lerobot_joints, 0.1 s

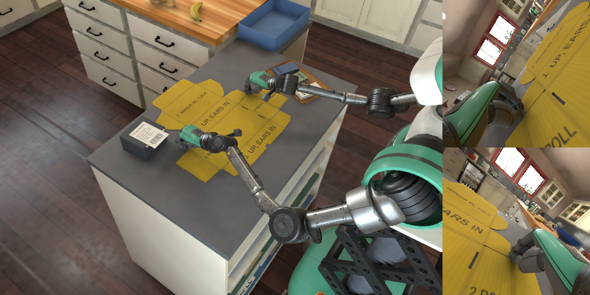R joints 41 17 -35 77 -9 -50 49, 698 -163 874, 42 -5 -90, 90 -13 43, 0, tips 16 49 121, 24 51 125, 5 47 123, -10 43 57, -22 41 52. L joints 46 26 -40 73 3 -40 27, 716 217 877, 46 21 -86, -88 21 -42, 0, tips 15 -42 124, 24 -52 126, 6 -50 125, -10 -41 60, -22 -41 55. Torso joints 276. Base. Camera 86 821 1871, 40 -52 -76, -79 -61 0
{"right_j1.pos": 41.0, "right_j2.pos": 17.3, "right_j3.pos": -34.6, "right_j4.pos": 76.5, "right_j5.pos": -9.4, "right_j6.pos": -50.0, "right_j7.pos": 48.5, "right_grip.pos": 0, "right_thumb_x.pos": 15.6, "right_thumb_y.pos": 49.0, "right_thumb_z.pos": 121.1, "right_index_x.pos": 23.6, "right_index_y.pos": 50.6, "right_index_z.pos": 125.3, "right_middle_x.pos": 5.4, "right_middle_y.pos": 46.7, "right_middle_z.pos": 122.8, "right_ring_x.pos": -9.7, "right_ring_y.pos": 42.6, "right_ring_z.pos": 56.7, "right_little_x.pos": -21.6, "right_little_y.pos": 41.4, "right_little_z.pos": 51.7, "left_j1.pos": 45.7, "left_j2.pos": 26.0, "left_j3.pos": -39.6, "left_j4.pos": 72.6, "left_j5.pos": 2.7, "left_j6.pos": -39.9, "left_j7.pos": 27.0, "left_grip.pos": 0, "left_thumb_x.pos": 15.2, "left_thumb_y.pos": -41.6, "left_thumb_z.pos": 123.6, "left_index_x.pos": 24.3, "left_index_y.pos": -52.1, "left_index_z.pos": 125.8, "left_middle_x.pos": 6.4, "left_middle_y.pos": -49.7, "left_middle_z.pos": 125.4, "left_ring_x.pos": -9.9, "left_ring_y.pos": -41.2, "left_ring_z.pos": 60.3, "left_little_x.pos": -21.7, "left_little_y.pos": -40.6, "left_little_z.pos": 55.0, "t1.pos": 275.8, "forward.pos": 0.0, "left.pos": 0.0, "turn_left.pos": 0.0}

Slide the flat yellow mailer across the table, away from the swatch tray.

{"right_j1.pos": 36.0, "right_j2.pos": 18.1, "right_j3.pos": -34.4, "right_j4.pos": 84.7, "right_j5.pos": -12.7, "right_j6.pos": -55.0, "right_j7.pos": 50.7, "right_grip.pos": 0, "right_thumb_x.pos": 20.2, "right_thumb_y.pos": 74.5, "right_thumb_z.pos": 105.9, "right_index_x.pos": 18.9, "right_index_y.pos": 33.8, "right_index_z.pos": 117.2, "right_middle_x.pos": 4.7, "right_middle_y.pos": 34.1, "right_middle_z.pos": 115.1, "right_ring_x.pos": -9.8, "right_ring_y.pos": 43.0, "right_ring_z.pos": 56.1, "right_little_x.pos": -21.3, "right_little_y.pos": 41.2, "right_little_z.pos": 51.6, "left_j1.pos": 39.8, "left_j2.pos": 31.5, "left_j3.pos": -38.3, "left_j4.pos": 82.4, "left_j5.pos": 3.9, "left_j6.pos": -42.0, "left_j7.pos": 27.7, "left_grip.pos": 0, "left_thumb_x.pos": 14.9, "left_thumb_y.pos": -44.0, "left_thumb_z.pos": 122.7, "left_index_x.pos": 23.5, "left_index_y.pos": -48.2, "left_index_z.pos": 124.4, "left_middle_x.pos": 6.1, "left_middle_y.pos": -48.3, "left_middle_z.pos": 123.7, "left_ring_x.pos": -10.0, "left_ring_y.pos": -41.4, "left_ring_z.pos": 60.2, "left_little_x.pos": -21.4, "left_little_y.pos": -40.6, "left_little_z.pos": 55.1, "t1.pos": 275.6, "forward.pos": 0.0, "left.pos": 0.0, "turn_left.pos": 0.0}
